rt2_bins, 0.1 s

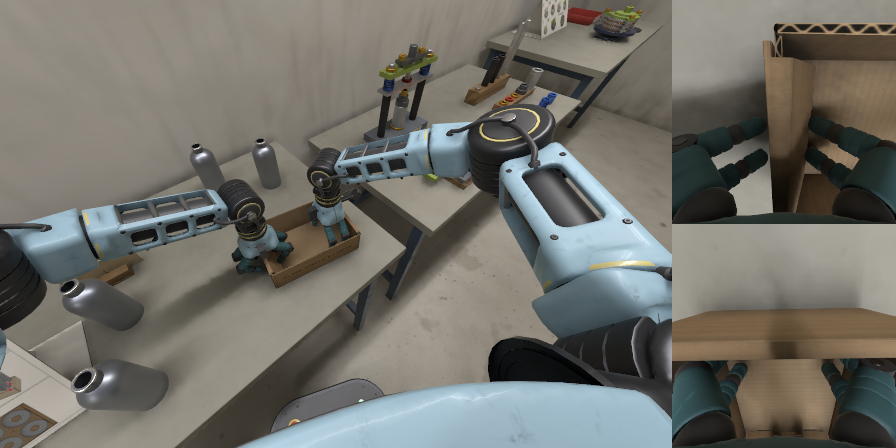R 514 -117 16, 0 1 -100, -98 -21 0, 86, tips 19 -51 131, 19 52 131, -19 51 131, -19 -51 131. L 472 57 13, 0 -1 -100, 22 -98 1, 37, tips 19 29 115, 19 -24 112, -19 -24 112, -19 29 116. Base. Camera 122 -21 570, 59 -18 -79, -28 -96 0

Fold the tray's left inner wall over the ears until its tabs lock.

0 128 128 128 128 128 128 66 128 128 128 128 128 128 128 128 128 128 128 128 128 128 128 128 128 128 181 128 128 128 128 128 128 128 128 128 128 127 127 128 128 128
